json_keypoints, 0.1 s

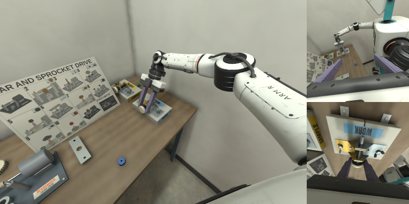R 564 -100 924, -25 42 -87, -87 -50 0, 45. L 223 280 1244, 22 -86 -45, -97 -24 -2, 128. Base. Head -17 43. Camera 149 -25 1362, 69 -22 -69, -30 -95 0
{"right": {"points": [593.8, -150.9, 1028.4, 592.0, -83.8, 923.8, 535.9, -116.3, 924.0]}, "left": {"points": [196.9, 383.6, 1298.7, 151.1, 262.4, 1243.0, 294.9, 297.5, 1245.3]}, "base": [0.0, 0.0, 0.000], "head": [-0.302, 0.757]}

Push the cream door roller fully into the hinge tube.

{"right": {"points": [593.8, -151.0, 1028.4, 599.4, -79.7, 923.8, 528.6, -120.7, 924.0]}, "left": {"points": [197.1, 383.8, 1298.6, 151.3, 262.6, 1242.9, 295.1, 297.7, 1245.2]}}
